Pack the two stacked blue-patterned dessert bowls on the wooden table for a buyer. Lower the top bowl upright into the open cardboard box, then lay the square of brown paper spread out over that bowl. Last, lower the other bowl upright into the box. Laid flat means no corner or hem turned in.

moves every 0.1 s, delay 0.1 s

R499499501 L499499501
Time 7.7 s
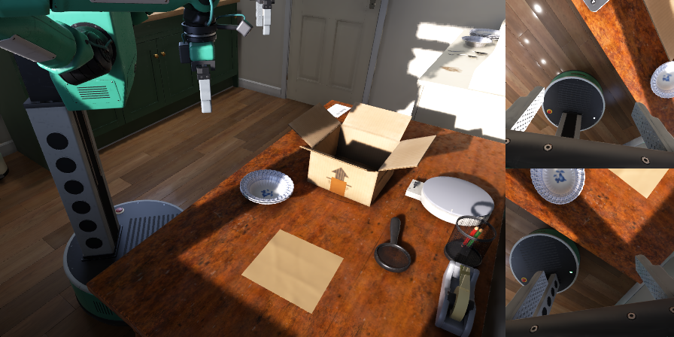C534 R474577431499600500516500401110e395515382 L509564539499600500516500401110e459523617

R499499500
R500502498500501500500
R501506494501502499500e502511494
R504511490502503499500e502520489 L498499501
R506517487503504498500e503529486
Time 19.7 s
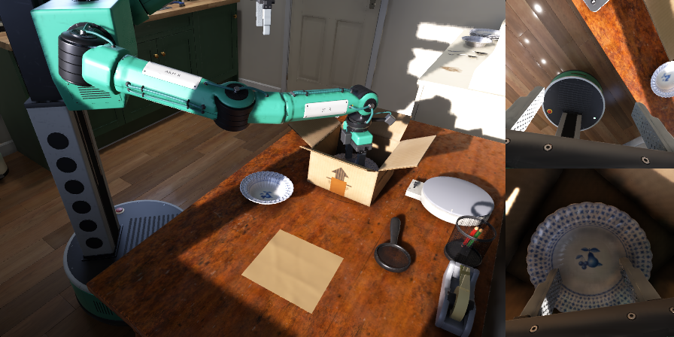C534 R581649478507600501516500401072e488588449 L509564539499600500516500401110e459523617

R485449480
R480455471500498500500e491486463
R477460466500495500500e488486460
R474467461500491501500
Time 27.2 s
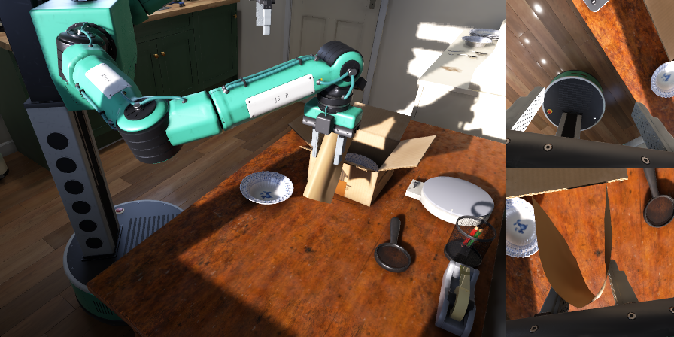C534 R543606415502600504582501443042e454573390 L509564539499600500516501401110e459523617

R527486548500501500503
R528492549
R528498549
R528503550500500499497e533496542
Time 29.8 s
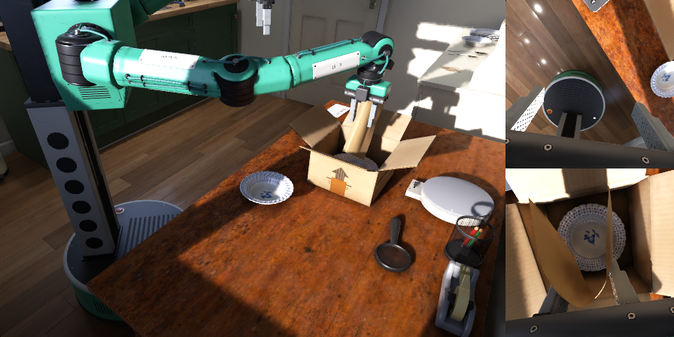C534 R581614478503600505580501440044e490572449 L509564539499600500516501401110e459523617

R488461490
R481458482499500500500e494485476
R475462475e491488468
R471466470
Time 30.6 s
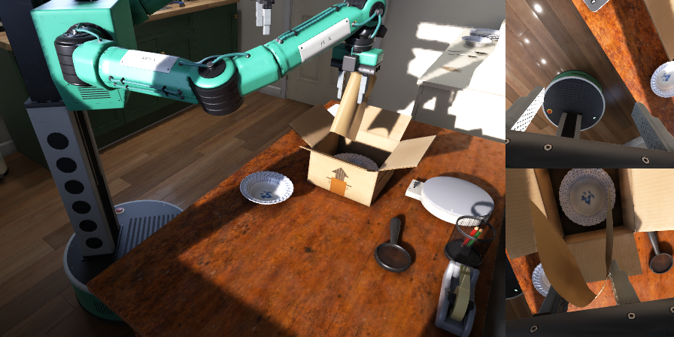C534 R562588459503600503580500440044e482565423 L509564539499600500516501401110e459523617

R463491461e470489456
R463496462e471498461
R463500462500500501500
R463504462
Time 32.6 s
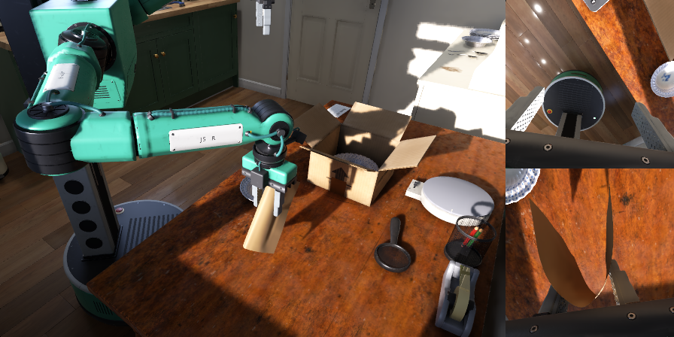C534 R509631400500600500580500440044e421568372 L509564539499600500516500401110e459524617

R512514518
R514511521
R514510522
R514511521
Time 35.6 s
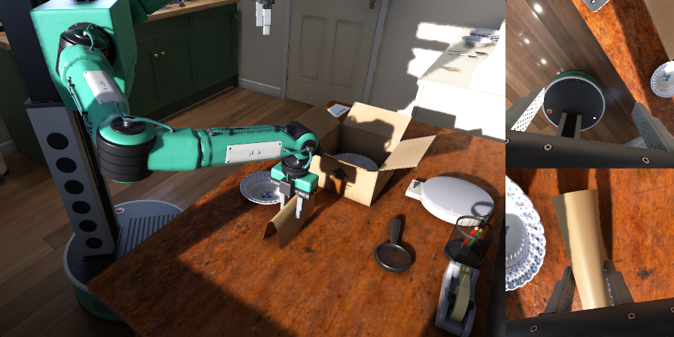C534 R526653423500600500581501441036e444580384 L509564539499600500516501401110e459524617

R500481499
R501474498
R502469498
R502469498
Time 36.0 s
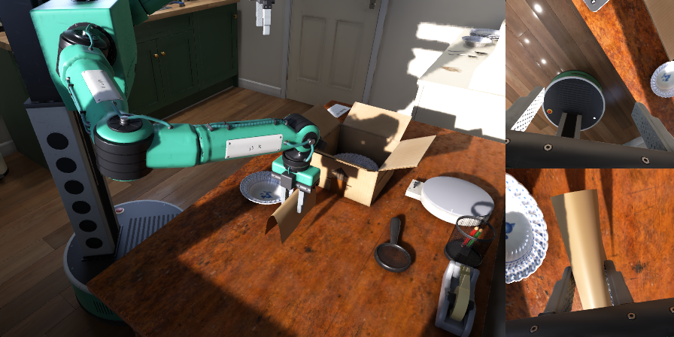C534 R527646422500600500581500441036e443578383 L509564539499600500516501401110e459524617

R501473498
R500479498
R500487500
R500493500
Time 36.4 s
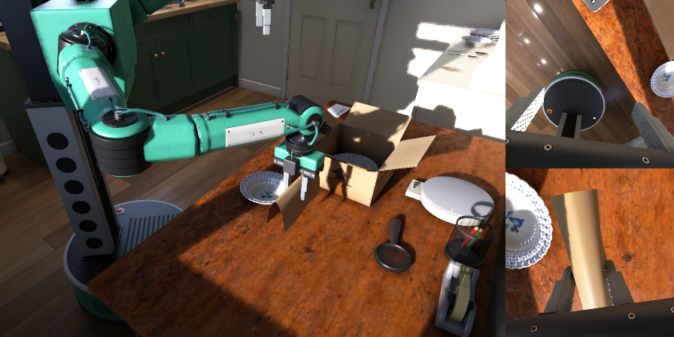C534 R528636421500600500581500441036e443576383 L509564539499600500516501401110e459524617

hold
hold
R498498501
R498492501
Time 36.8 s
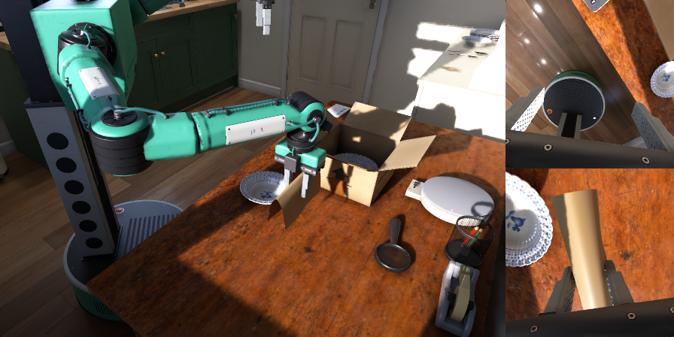C534 R528634421500600500581500441036e443575383 L509564539499600500516501401110e459524617

R499484501
R499472500
R499463500e502488500
R499454499e503488501
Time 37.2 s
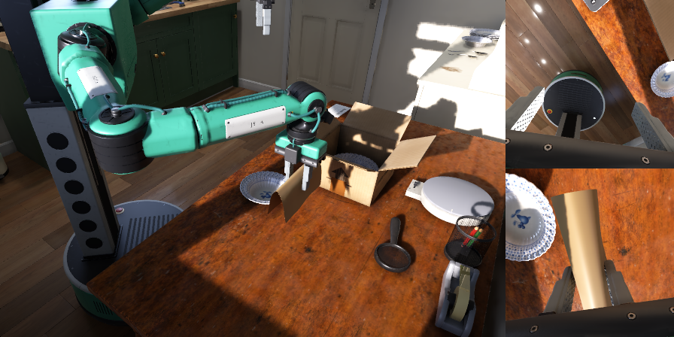C534 R528626420500600500581500441036e443574382 L509564539499600500516501401110e459524617

R500451500500501500500e506490503
R503451503e511490506
R507452507
R514456515
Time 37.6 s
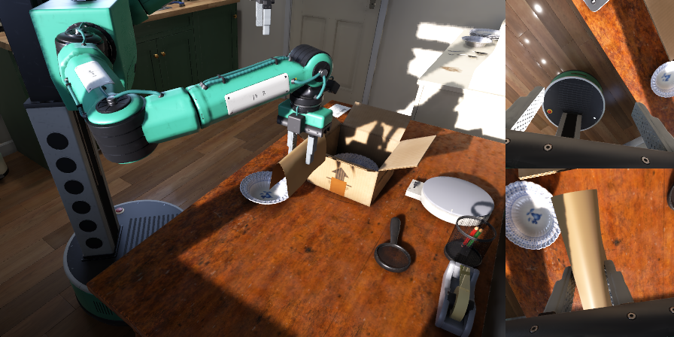C534 R529607421500600500580500440036e445569383 L509564539499600500516501401110e459523617

R521463522
R527475530
R530485534
R530495536
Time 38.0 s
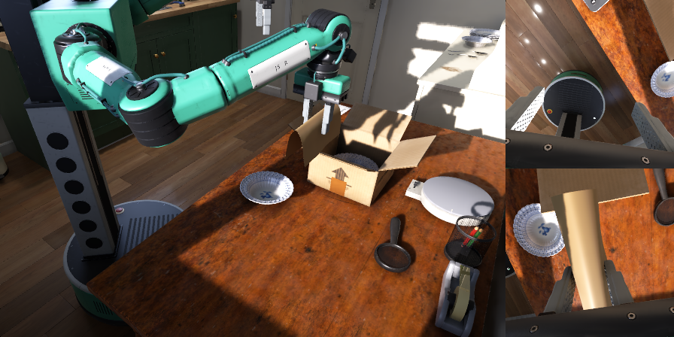C534 R539594430500600500580501440036e456565391 L509564539499600500516501401110e459524617

R531502537
R531508537
R530511536e530499536
R529514536e527500536
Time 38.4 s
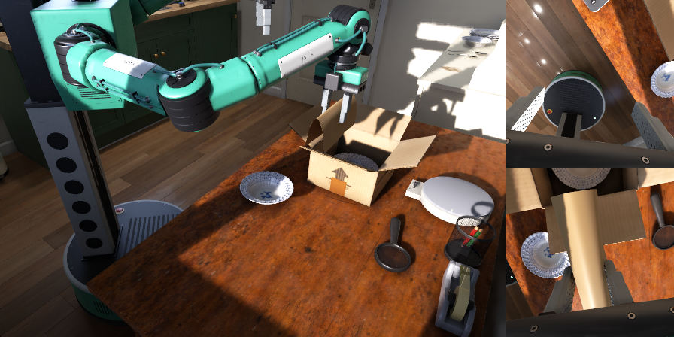C534 R552595445499600500580501440036e470565405 L509564539499600500516501401110e459524617

R528514535e526502539
R528517535e525505542
R528518535e522503543
R527520535
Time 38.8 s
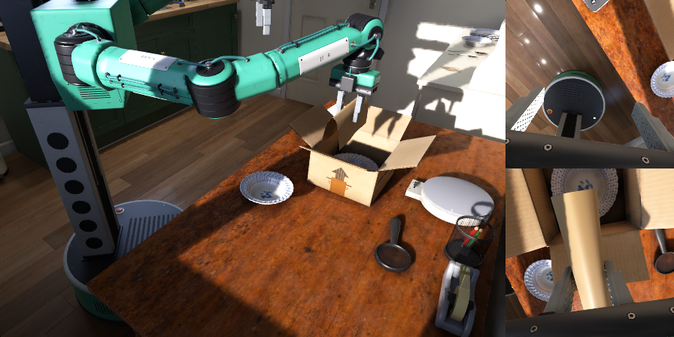C534 R563601458499600500580501440036e480565421 L509564539499600500516501401110e459523617

R526520534
R525520532
R522518528
R515513520
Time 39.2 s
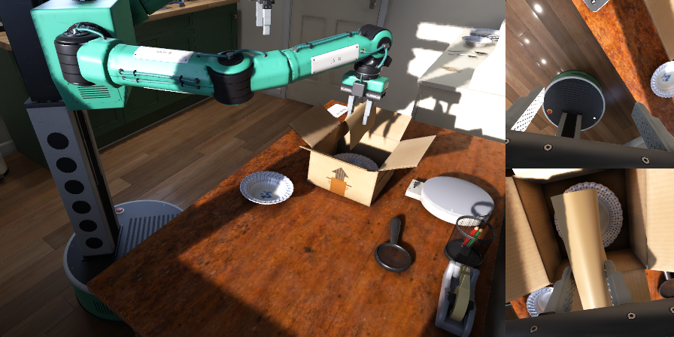C534 R576611473499600500580501440036e488567440 L509564539499600500516501401110e459523617

R509508514
R504503507
hold
hold
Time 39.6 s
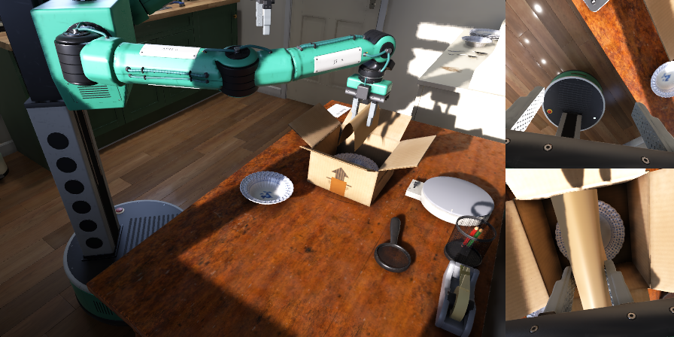C534 R581615478500600500580500440036e491567452 L509564539499600500516501401110e459523617

hold
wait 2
R497499501
hold
hold
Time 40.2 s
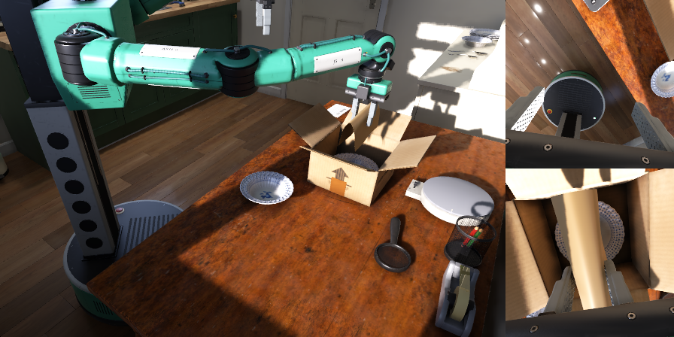C534 R581615478500600500580500440036e491567452 L509564539499600500516500401110e459523617

hold
R498504501
R498511501
R498521501
R498527500
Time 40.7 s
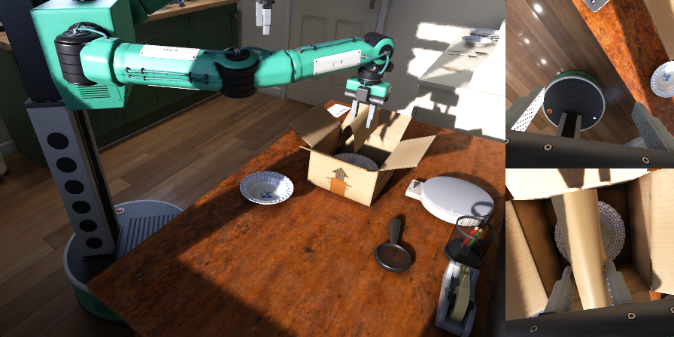C534 R581617478500600500580500440036e491568451 L509564539499600500516500401110e459523617

R497530500
R498529501
R498530501
R498530501
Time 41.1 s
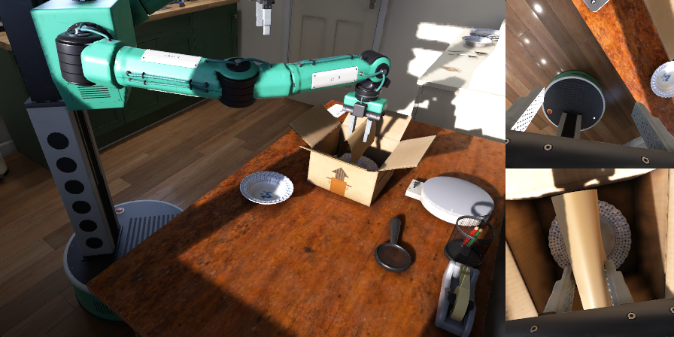C534 R581629478500600500580500440036e491575452 L509564539499600500516501401110e459523617

R497525500
R497519500500500500520
R498512500
R498508501500500500534
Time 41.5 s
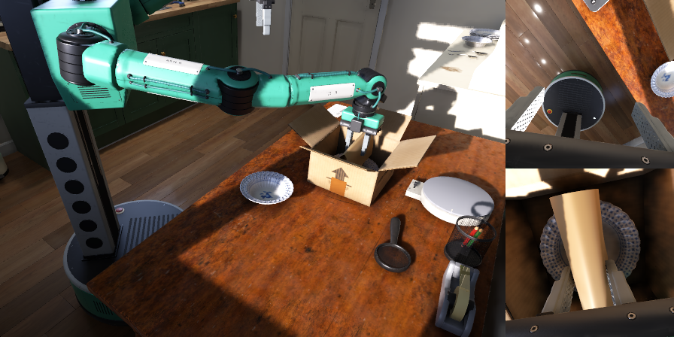C534 R581641478500600500580500440050e490580454 L509564539499600500516501401110e459523617

R497507501
R497508501499500500534
R498508501
R498507501
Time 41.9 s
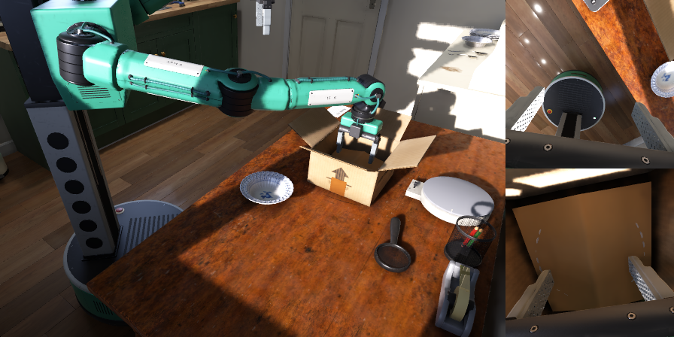C534 R581644478500600500580501440093e490582455 L509564539499600500516500401110e459523617

R497504500
R497500500
hold
hold
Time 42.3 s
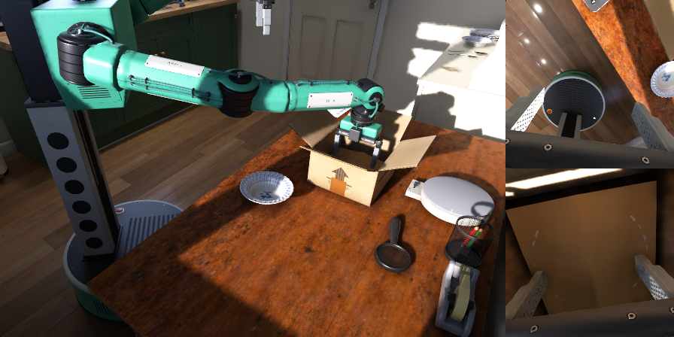C534 R581647478500600500580500440110e490583457 L509564539499600500516501401110e459523617

hold
hold
hold
R497498500
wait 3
R497490501
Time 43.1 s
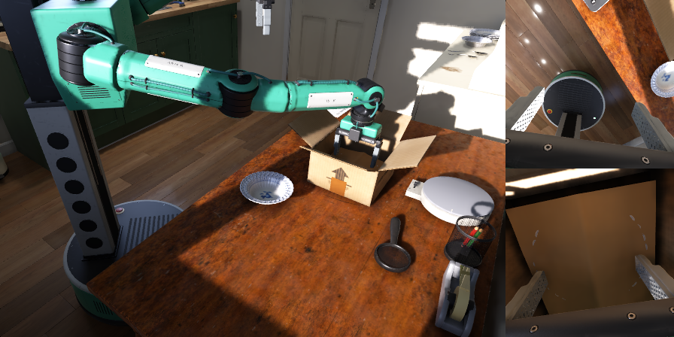C534 R581647478500600500580500440110e490583456 L509564539499600500516500401110e459523617

R497479500e500489497
R495465498e500483488
R491456496500500500460
R482453490501500500460
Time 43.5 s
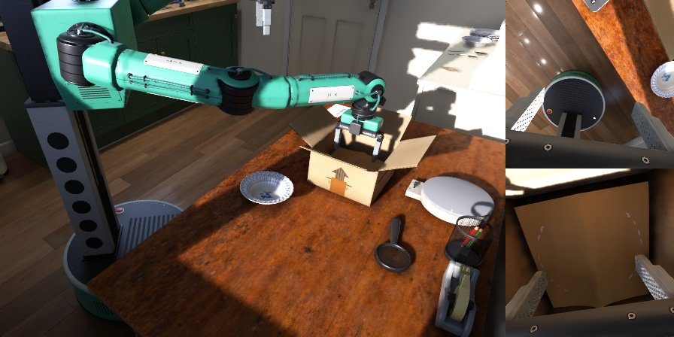C534 R580640478500600500580500440110e490579452 L509564539499600500516500401110e459523617

R473456483501500500462
R466462477
R461467476501501499500
R458474476e477496450
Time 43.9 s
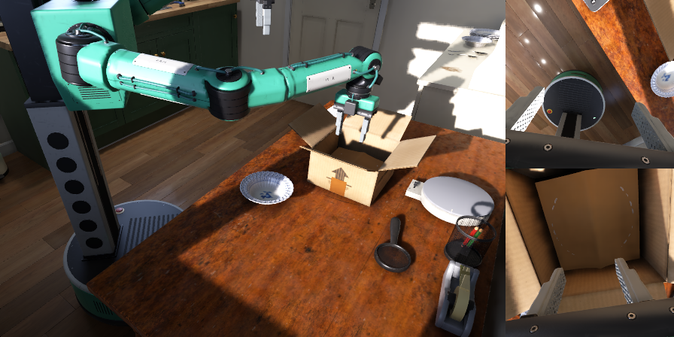C534 R572624473500600500580500440062e485574433 L509564539499600500516500401110e459524617

R455478475501501500500e473495451
R453484475501501500500
R451491476502502500500
R450500478502502500500
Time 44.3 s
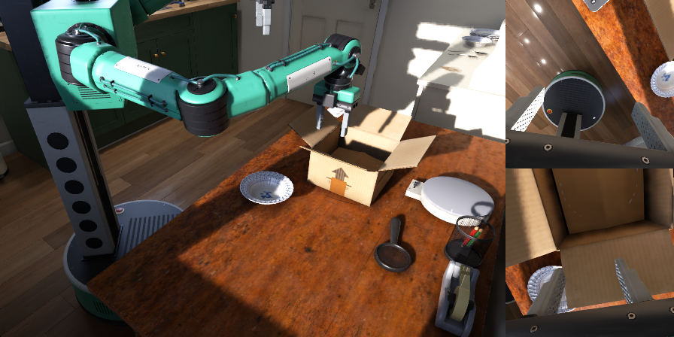C534 R553613461502600501579499439062e474572411 L509564539499600500516500401110e459524617

R450507481501502500500
R450516485501502500500
R453524489502501499500e465503470
R457533494502501499500
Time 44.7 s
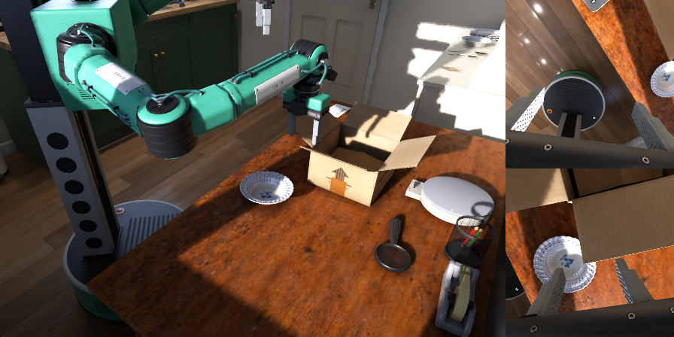C534 R535614453503600503578499437062e458575394 L509564538499600500516500401110e459524617

R461538499
R465541503501501500500
R471539504
R477532504
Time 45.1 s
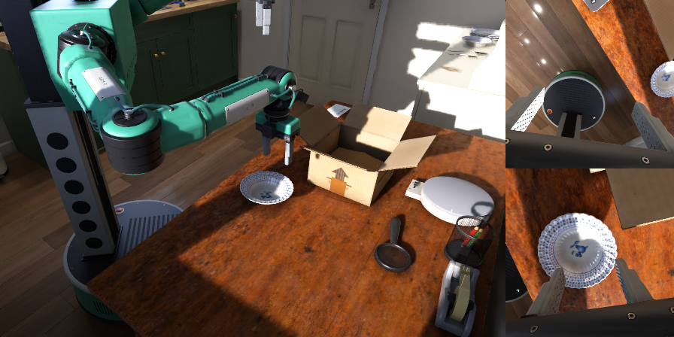C534 R516631451505600505576500435062e446577385 L509564539499600500516500401110e459524617

R485521503
R492510503
hold
R499499501
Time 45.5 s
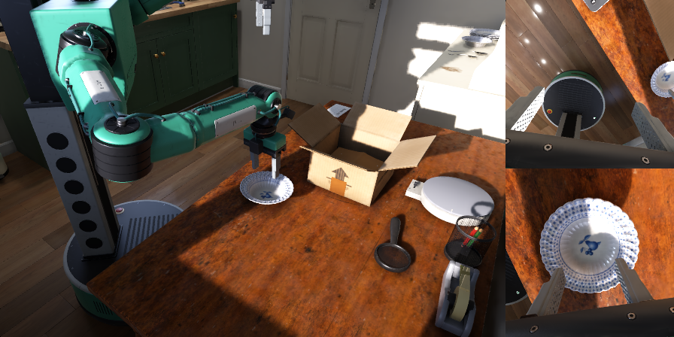C534 R509641452504600505576500435062e442579383 L509564539499600500516501401110e459524617

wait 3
R500499500
R501499501
hold
hold
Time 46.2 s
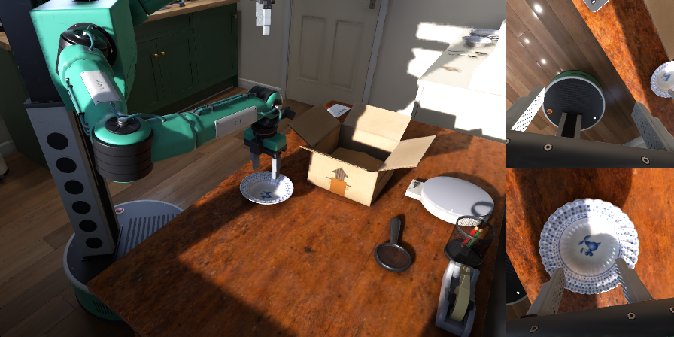C534 R510641452504600505576500435062e443579383 L509564539499600500516501401110e459524617

hold
R500505501
R501512503
R501520504
R502524505
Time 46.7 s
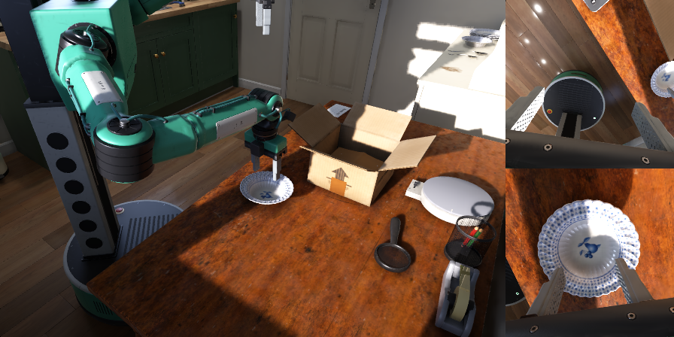C534 R510644452504600505576500435062e443580383 L509564539499600500516501401110e459524617

R501526503
R500524502
R499519501
R499514501500500499540
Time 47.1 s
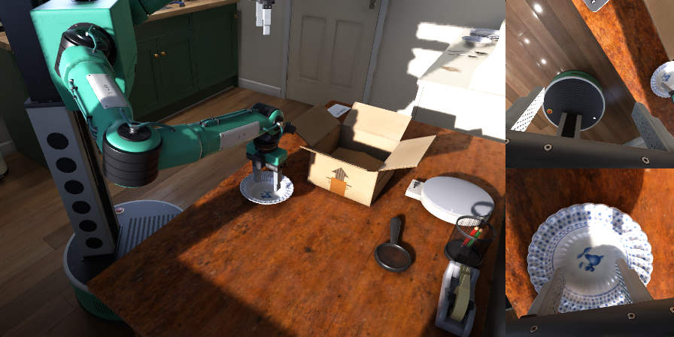C534 R511654454504600505576500435062e445584385 L509564539499600500516500401110e459524617

R499508500500500500540
R499503501500500500540
hold
hold
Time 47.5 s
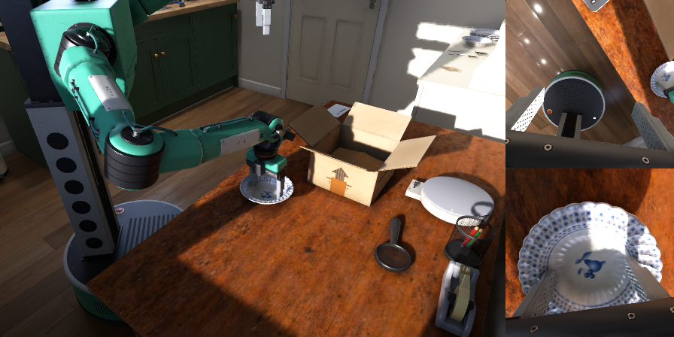C534 R511659454504600506576501435085e445585386 L509564539499600500516501401110e459524617

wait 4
R499498501
R499491501
R499481500
R498469501e501487498
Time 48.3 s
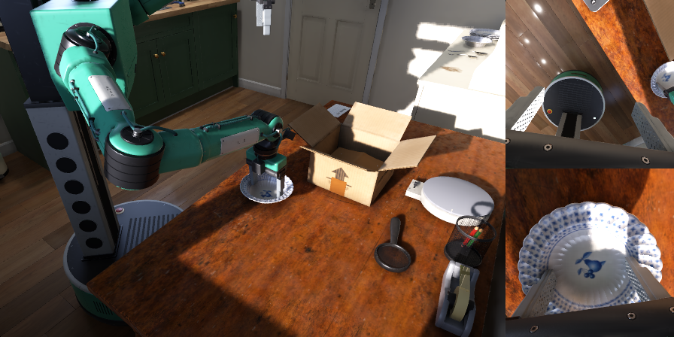C534 R511657454504600506576500435086e445585385 L509564539499600500516501401110e459524617

R496462502
R493454505
R489449508
R489446512
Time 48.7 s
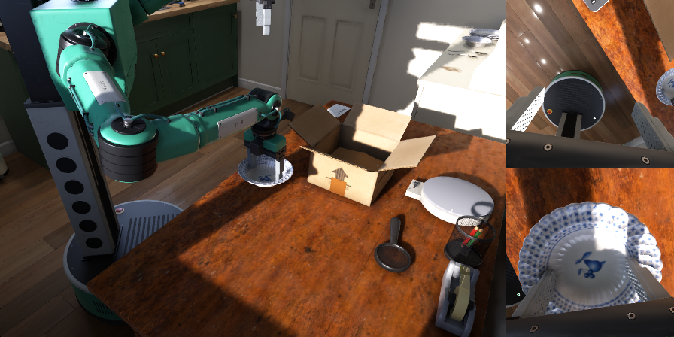C534 R509641455505600506576500435086e444580384 L509564539499600500516501401110e459523617

R493446515
R505451520
R518458522
R532469522
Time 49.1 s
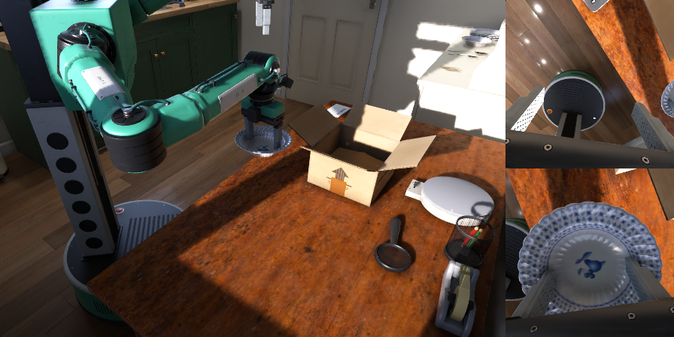C534 R509620461505600505576500435086e448576385 L509564539499600500516501401110e459524617

R543478521e537495529
R548487518e536498532
R551492515e534500534
R551498512e532500535
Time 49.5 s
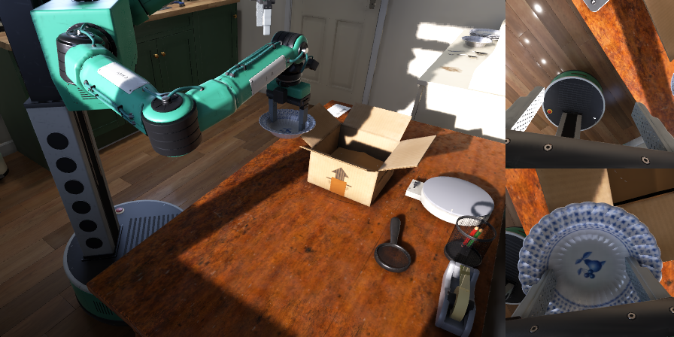C534 R525613468504600505576500435086e462574397 L509564539499600500516501401110e459524617

R552502511e530500536
R552503511e529499538
R553504510500501499500
R553506509
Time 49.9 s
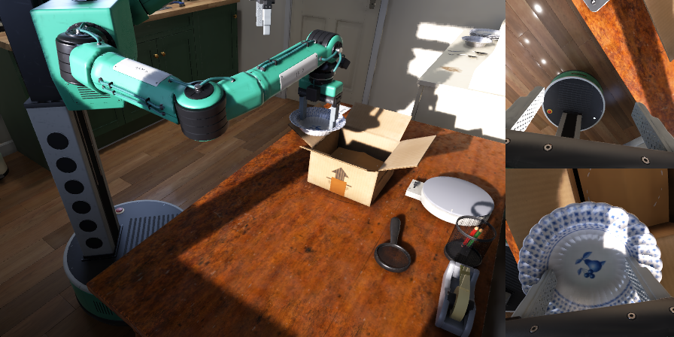C534 R549613474504600506576501435086e474574412 L509564539499600500516501401110e459523617

R553506508
R550507508
R547507508
R535505506
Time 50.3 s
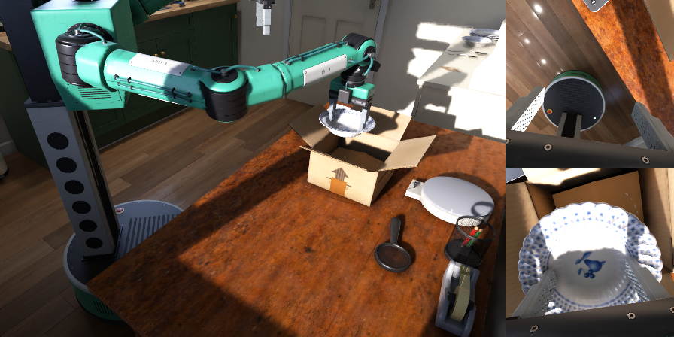C534 R572616477504600506576501435086e485573431 L509564539499600500516501401110e459523617

R524502503
R512501500499500499500
hold
hold
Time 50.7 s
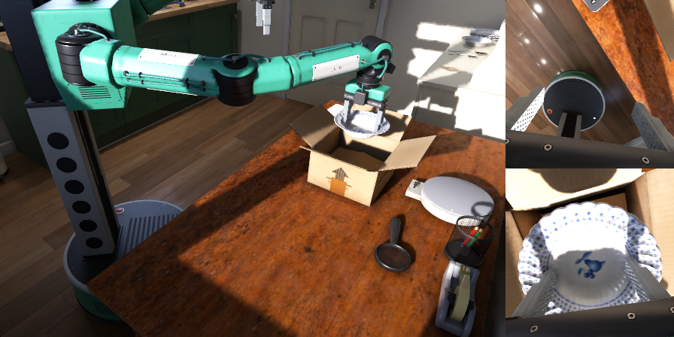C534 R581618479504600505576501435086e490570446 L509564539499600500516501401110e459523617

R498498500
hold
hold
hold
R498507501
